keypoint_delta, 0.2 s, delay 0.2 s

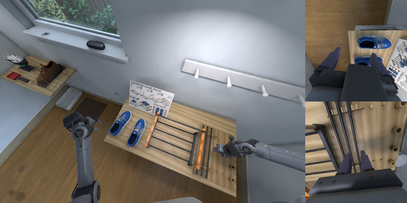R 493 863 16, 0 100 0, 94 0 -35, 30. L -407 720 151, 0 100 0, 52 0 85, 94. Base. Camera 1790, 0 89 45, 100 0 0

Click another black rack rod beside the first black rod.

R499555500500499500500499501 L500500500 B500500500
